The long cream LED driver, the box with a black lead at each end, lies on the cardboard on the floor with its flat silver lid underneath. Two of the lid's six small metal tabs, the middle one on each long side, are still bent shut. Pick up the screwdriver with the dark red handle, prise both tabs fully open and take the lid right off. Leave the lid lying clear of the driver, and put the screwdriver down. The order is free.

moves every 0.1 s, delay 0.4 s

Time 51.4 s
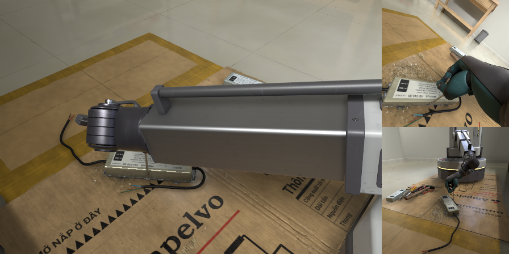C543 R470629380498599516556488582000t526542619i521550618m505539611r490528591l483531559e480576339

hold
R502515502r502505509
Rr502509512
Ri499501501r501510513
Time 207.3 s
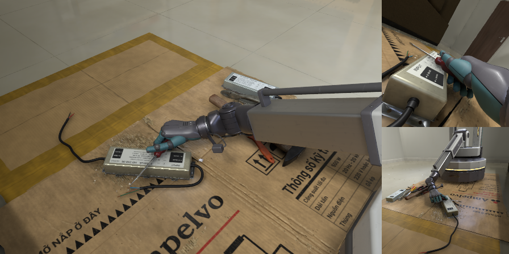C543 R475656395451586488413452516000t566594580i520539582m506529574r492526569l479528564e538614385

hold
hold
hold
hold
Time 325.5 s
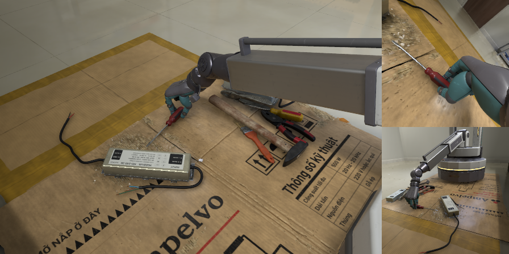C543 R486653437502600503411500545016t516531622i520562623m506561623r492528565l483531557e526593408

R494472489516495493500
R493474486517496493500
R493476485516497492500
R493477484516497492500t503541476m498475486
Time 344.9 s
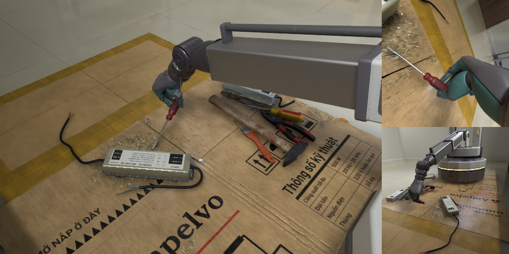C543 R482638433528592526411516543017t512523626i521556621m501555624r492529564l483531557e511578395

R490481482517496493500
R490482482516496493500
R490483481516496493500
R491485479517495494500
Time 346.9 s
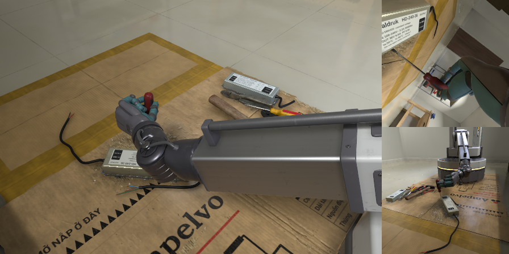C543 R468614397525515596403505525017t512523626i521556621m501555624r492529564l483531557e503591334

R501503500500500504500
R501504499
R500505498
R500506497
R500506498501500500500
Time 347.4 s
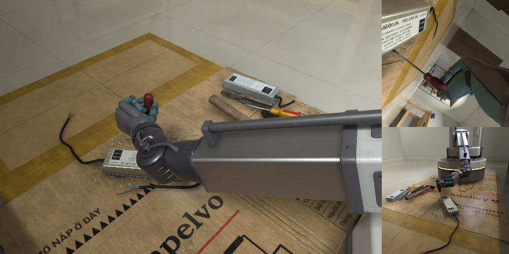C543 R468614397525515596403503525017t512523626i521556621m501555624r492529564l483531557e503591334

R500506499
R500507500
hold
R500504500
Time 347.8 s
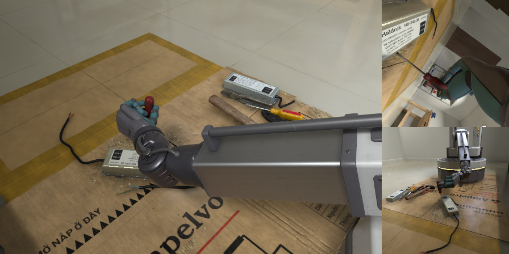C543 R468616396525515596403501525017t511523626i521556621m501555624r492529564l483531557e503594333

hold
hold
R500501501498500499500
R499498503497500499500
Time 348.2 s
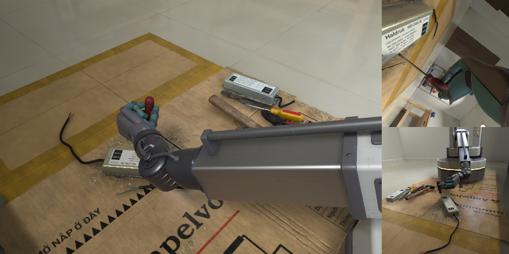C543 R468617396525514596403501525018t507523626i521556621m501555624r492529564l483531557e503595333

R499497503496499499500
R500496503496499499500
R501497501496500499500
R501499500496500500500
hold
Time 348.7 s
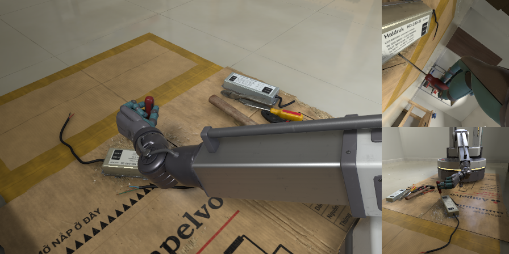C543 R468616396525517595403503524018t509523626i521556621m501555624r492529564l483531557e503593334

R501500500
hold
hold
R500500500498500500500
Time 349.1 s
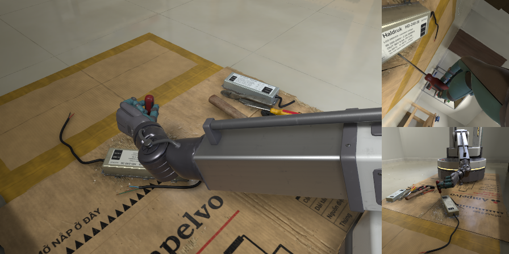C543 R468616397524521595403504524018t509523626i521556621m501555624r492529564l483531557e504590335

R500500500496500500500
hold
hold
hold
hold
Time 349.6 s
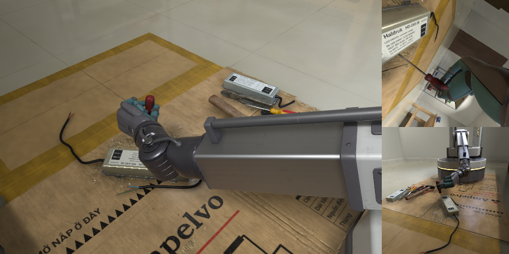C543 R468616397524524594403505524018t509523626i521556621m501555624r492529564l483531557e504589335

hold
hold
R501501499
R502503499
R501504499500499500500
R500504500
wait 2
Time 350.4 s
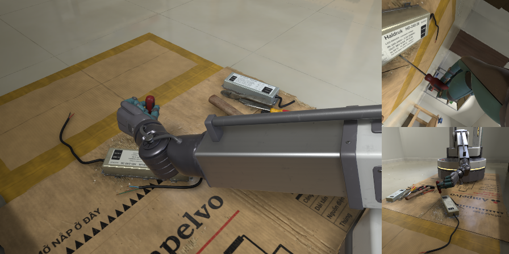C543 R469617396524524594403505524018t510523626i521556621m501555624r492529564l483531557e504589335

hold
R500503497501504500500
R500503494504507500500
R499503492505509499500
R499503493505511499500
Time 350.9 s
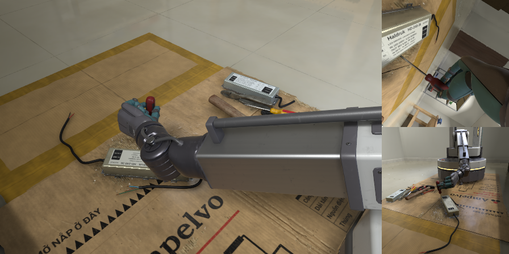C543 R469617396524524594403505523018t509523626i521556621m501555624r492529564l483531557e505590335

R499503496503513499500
R499503500501515500500
R498503501500517500500
R498503502499518500500
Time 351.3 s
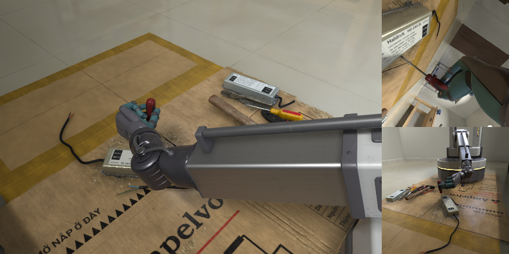C543 R469617394535518592406504535018t509523626i521556621m501555624r492529564l483531557e498593331

R499502502499518499500
R499502502499518499500
R499503502499517500500
R499503502499516500500
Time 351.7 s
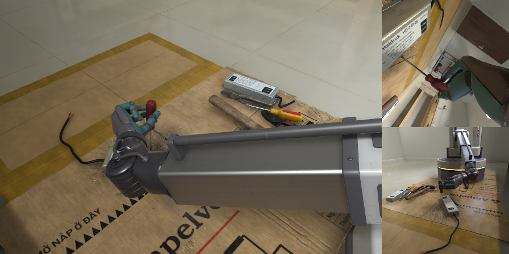C543 R469617394555516582416503555018t509523626i521556621m501555624r492529564l483531557e487594330

R499503501499512500500
R500502500499508500500
R500502500
hold
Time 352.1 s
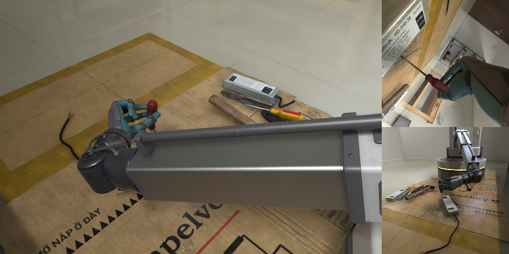C543 R469617394572517567431504573018t509522626i521555621m501554624r492529564l483531557e475594334

R500502500500501500500
hold
hold
R500502499499497500500
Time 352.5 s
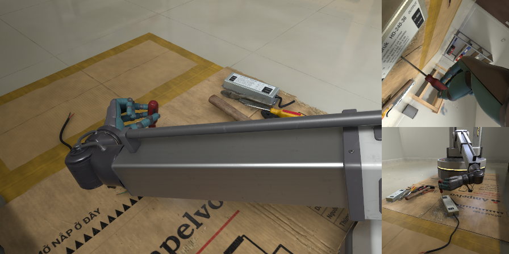C543 R469617394576517562436504577018t510522626i521555621m501555624r492529564l483531557e471594335

R500503498500493499500
R500503497500489499500
R500503497500487500500
R500502497500486500500
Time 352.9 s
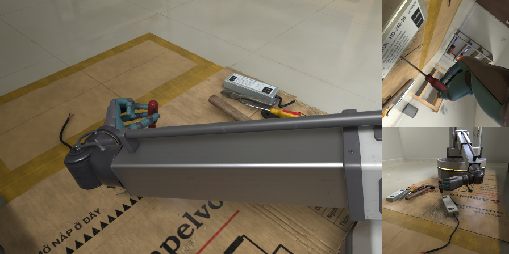C543 R469617394576517563436504576018t510522626i521555621m501555624r492529564l483531557e472594334

R501502497500486500500
R501502498500489500500
R501502498500492500500
hold
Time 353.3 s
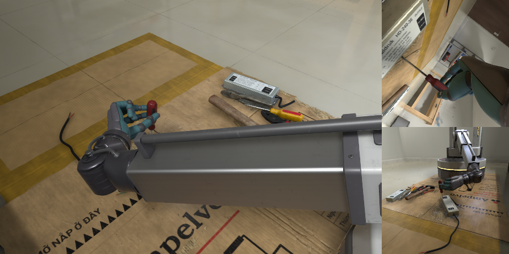C543 R469617393564515575424504564018t509522626i521555621m501555624r492529564l483531557e480595331

hold
hold
Rt508537488i501501500m504490495r499502512l500502513
Rt511553475i500492497m504483490r499502508l500501510
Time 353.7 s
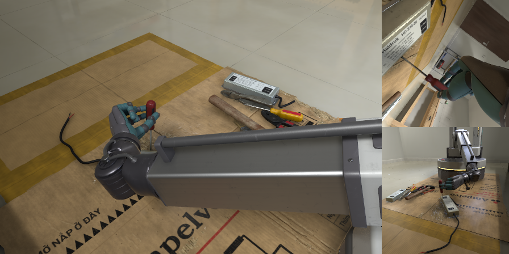C543 R468617393555515582417504555018t509522626i521555621m501555624r492529564l483531557e486595330

Rt513562462i499482492m503475483r500501502l500501504
Rt512556466i497477491m500469480r500499496l501500496
Ri499476490m499467479r500499496
Ri501476490r500499496l501500496
Ri496477490r500499496l501500497
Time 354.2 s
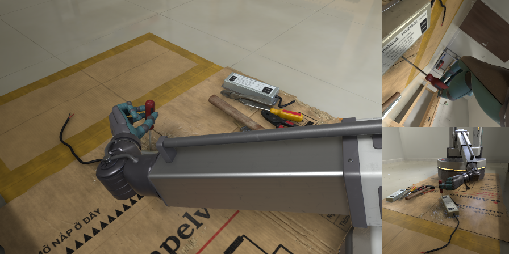C543 R468617393555515582417504555017t511529625i522560622m504560626r491530574l483531565e486594330

hold
Rr500500496l500500498
hold
R501505500499499500500
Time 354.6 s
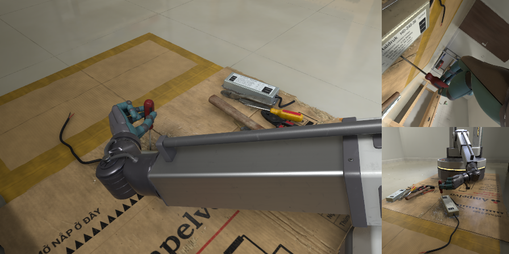C543 R468617393555515582416504555016t511529625i522559622m506560625r492529568l483531559e486594330

R501505499500496499500
R501505497501493499500
R501505496502491499500t512555466i495478491m498468479r500500498
R501505496502491499500
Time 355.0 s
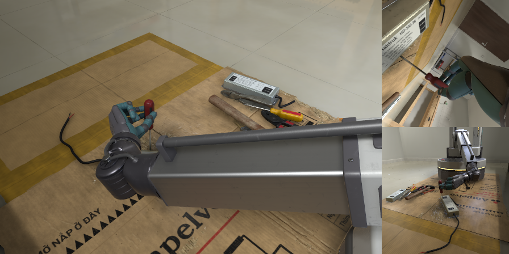C543 R468616393554515583416503554016t512529625i525559622m506559625r492529565l483531557e486594330

R501505496502491499500
R500504496502491499500
R500504496503492498500
R499504497502494498500t513555467i499477490m498467478
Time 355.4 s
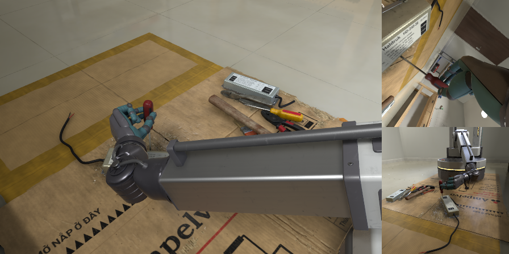C543 R468617392545511589411502545016t511529625i521559622m506559625r492529564l483531557e492596328

R499504498501497499500
hold
hold
R501504500
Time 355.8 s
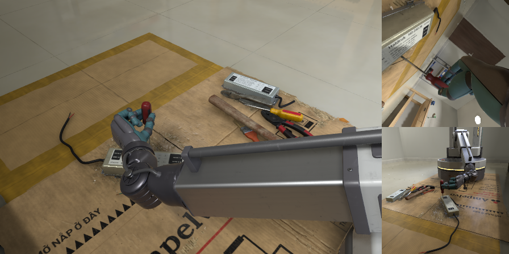C543 R467617390535506593406502535016t511529625i521559622m506559625r492528564l483531557e497598327

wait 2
R500504499500500499500
R500505497502500499500
R500505496
R500505496502500500500
hold
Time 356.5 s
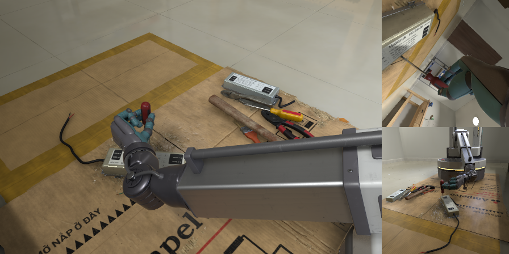C543 R467617390534506594406502534016t512529625i522559622m506559625r492528564l483531557e497598327

hold
hold
R501505497499496499500
R502505497499491499500
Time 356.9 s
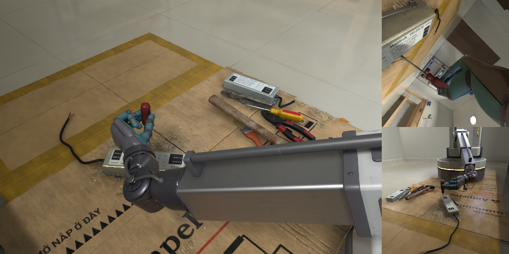C543 R467617389534502594406501534016t512529625i522559622m506559625r492528564l483531557e497600326

R502504497500487499500t513555467i497478491m498467477
R502504497500485500500
R503504497499484499500
R504505498499484499500t513555467i494482493
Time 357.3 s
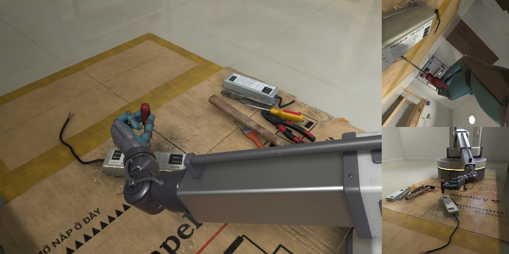C543 R467617389531502595405502531016t512529625i522559622m506559625r492528564l483531557e500600326

R504501500500485499500t506528479i495488495m499494498
R503501500500485500500t506524481i496485494
R503501501500484500500i498483493
R503501500500485499500m500496498
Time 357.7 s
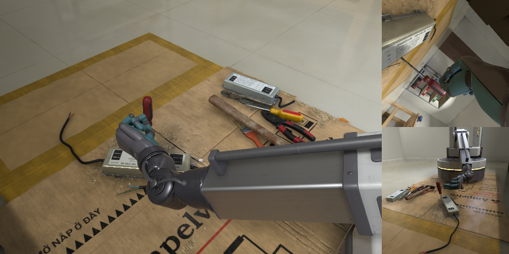C543 R468618388511502599401503511000t516558615i525551620m505535611r492528564l483531557e511600328

R503500501500488499500
R502500501500492500500t508525480
R501501501500495500500t507519486i499488495m499500499r500500497l501500498
Rt506512493i500493498m499503502r500500496l501500497
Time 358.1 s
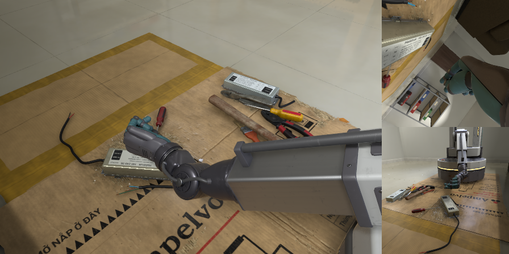C543 R468618388489501599401503489000t514558615i521552620m504535613r492528564l483531557e521600333

Rt504504499i501498500m500507504
R500500500t501489507i501505502m501514507r500499497
Rt501486508i501507502m500515507r499501501l500500504
Ri501505501m499513505r499501506l500500509
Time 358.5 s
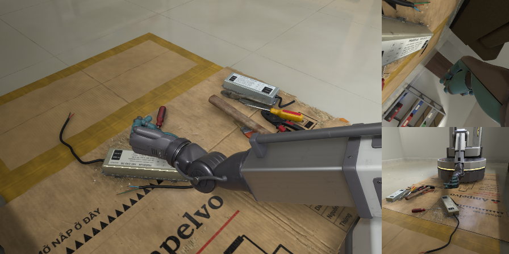C543 R468618388478501598402504478000t515559615i524552620m504536613r492528563l483531555e525600335

Rt501486506i501504501r499502509l500500511
Rt500487505i501502501r500502509l500501510
Rt500488504i500499500r500501505
Rt500487504
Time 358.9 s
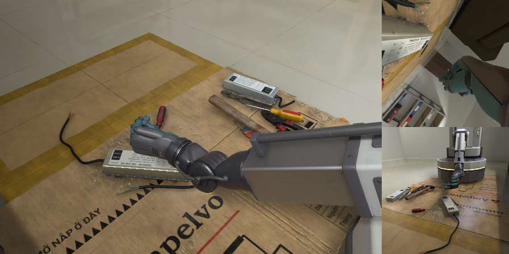C543 R468618388478501598402504478000t516557618i526556622m505544617r492528562l483531555e525599335

Rm499505503
Rt500489504i502505501
Rr500500498l501500500
R500499501499502500500t499487504i503506501m498505502
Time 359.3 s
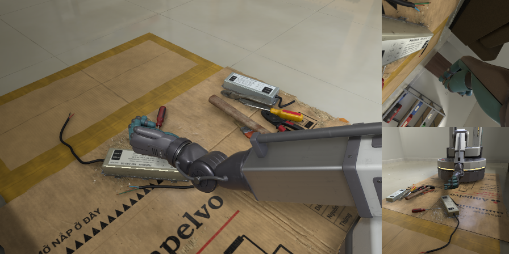C543 R468618388478501598402504478000t515557618i526555621m505546617r492530574l482531566e525599335

R500498503498505500500t499476506i501508502m498515504r500500501l500500502
R501497506496509501500t498466505i502515502m499526503r499501503l500500504
R501495509495513501500t499468502i499519502m500526502
R500494510494516501500i499517501m502520501r499501503
R500494510493517500500t500490499i498509500m502510500l500501502
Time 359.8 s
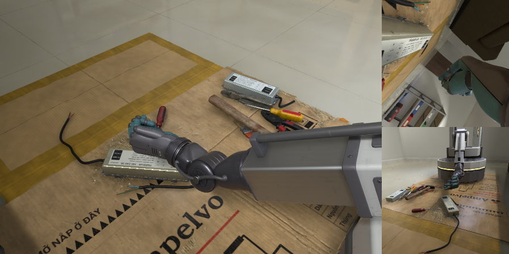C543 R468618389481503598402504481000t516545621i528560622m503552619r492530573l483531566e524599335

R501493511492517500500t500497499i498503500m502504500r500500501
R501494511492517501500t500500499i498500500
R501494512493518501500m501499501l500501501
R501495513492518501500i499499500
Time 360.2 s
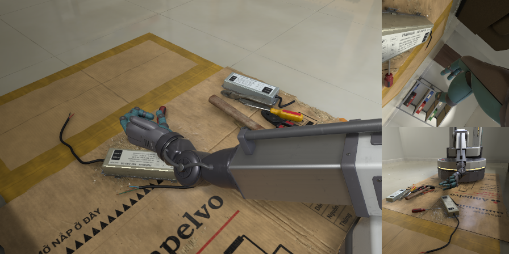C543 R469616393502510599400502502050t515515623i527580624m504579622r491531578l482531569e516594334

R502496515490516501500i499499500m501499501
R502499517488513502500t500501500
R503502520485510504500i499500499
R504505522484507505500i499500499
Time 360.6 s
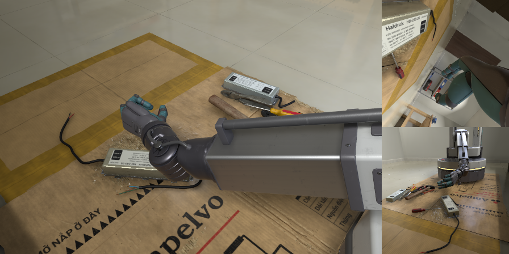C543 R471614398526521594404502527050t515515622i525580624m505580622r491531578l482532570e506588335

R505507522483505505500
R505508522482504505500
R505509522482503506500
R505509523482502507500
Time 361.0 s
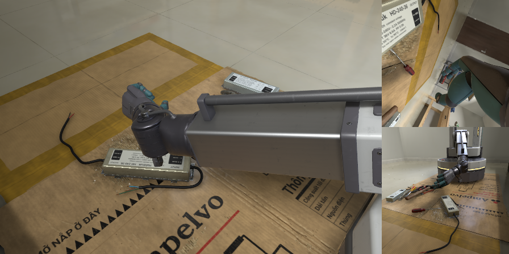C543 R473615405539541583409505540049t515516622i524579623m506579623r491531578l482532570e500581344

R504510522483500507500
R503511521483497508500
R502513520484495508500
R501515518485493509500
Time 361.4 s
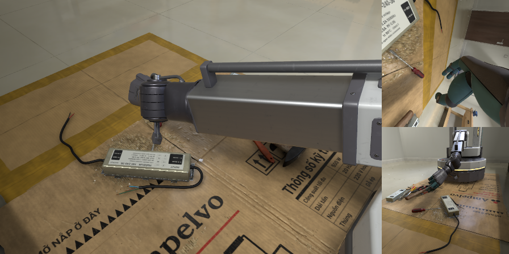C543 R475620414538563568410508543049t515516622i524579623m506579623r491531578l482532570e502575358

R500516517486492510500
R500516517486492511500
R500516518486492510500
R500516518486492510500
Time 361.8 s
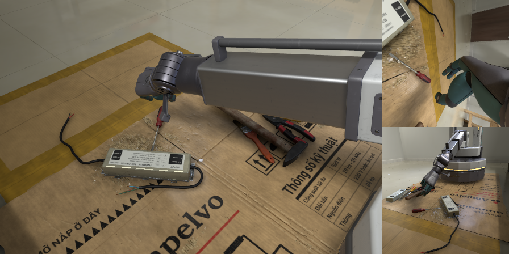C543 R475626422526580553407507535049t515516622i524579623m506579623r491531578l482532570e508574373

R500516518486491510500
R500516518486491510500
R499515517487492510500
R499514515488493509500
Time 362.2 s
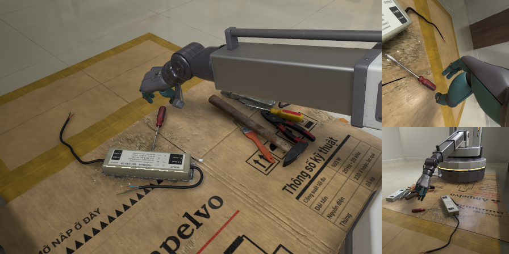C543 R475633428508592538403499524049t515516622i524579623m506579623r491531578l482532570e515578389

R499512512490494508500
R500508509493495506500
R500504505496497503500
R500501502498499501500
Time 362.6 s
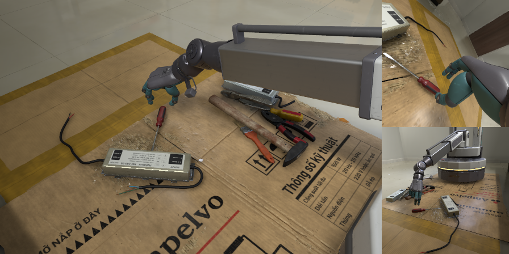C543 R474639435492597521401489513049t515516622i524579623m506579623r491531578l482532570e521585406

hold
hold
R500507500i500499500m500499500
R500514500m501500500
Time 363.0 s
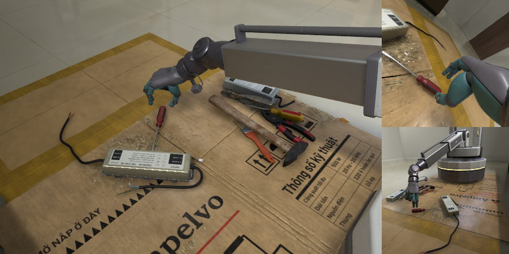C543 R473641437486598514402484509049t515516622i524579623m506579623r491531578l482532570e523588413

R500518500t501511498i499494500m500495499r500499498l501500499
R500518499t500501500i500499500m500499500r500500499l501500501
R500516500t500501500i500499500m500499500
R500512500t501516496i499490499m500491498r500499497l501500499
R500510500t500499500i500499500m500500501r500500499l500500501
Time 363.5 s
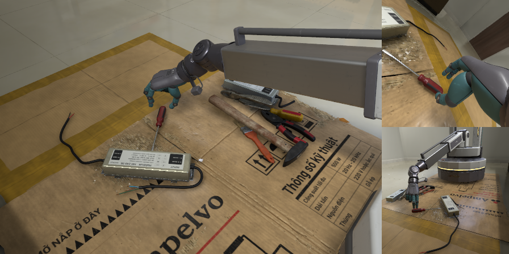C543 R473645437486598514402484510048t515516622i524578623m506579623r491531578l482532570e523592413

R500508500t500497501i500502500m500501501l500500501
R500505500r500500501
hold
Rt500496501
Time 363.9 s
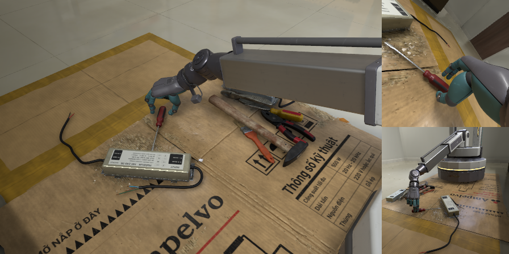C543 R473651437486598514402484510031t515527620i523571623m506573622r491531577l482532569e523597413

Rt500495501
hold
Rt500495500
Rt500501500i500499500m500498500
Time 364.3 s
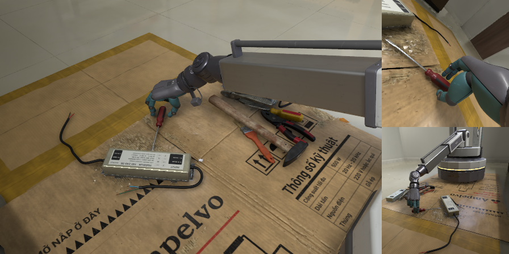C543 R473652437486598514402484510039t515522622i523576623m506576623r491531579l482532571e522598413

Rt500505500i500496500m500495500
Rt500504500m500495500
Rt500505500i500496500m500495500
Rt500504500i500496500m500495500
